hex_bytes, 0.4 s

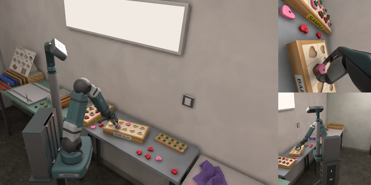R -115 1003 1366, 44 90 2, -4 0 100, 21, tips 15 21 124, 15 71 125, 7 44 64. Camera 1081, 3 46 89, 100 -6 0

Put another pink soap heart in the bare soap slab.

83D80685F81C822814EFB800800800800800800800800800
